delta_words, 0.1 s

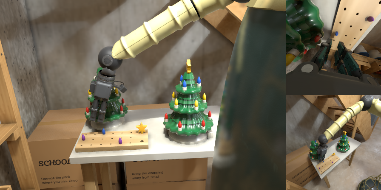R -197 404 849, -31 95 0, 1 0 -100, 20. Base. Camera 504, -2 36 93, 100 6 0

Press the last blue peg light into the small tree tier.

R down 20 near 1 tipaway 0 B500500500
